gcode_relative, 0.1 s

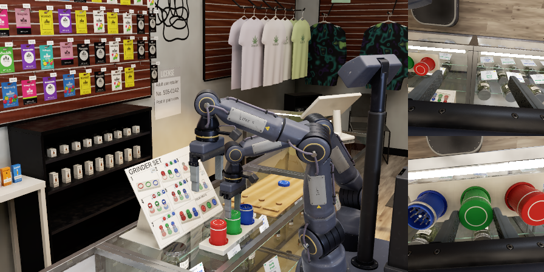R 408 153 95, 0 0 -100, -1 100 0, 55. L 309 472 323, 0 0 -100, 0 100 0, 110. Base. Camera -368 1510 748, 54 -81 -23, -83 -55 0

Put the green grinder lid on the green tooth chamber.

T1 G91 G1 X0.0 Y-0.3 Z1.9 A0.0 B0.0 C0.0 S66.1
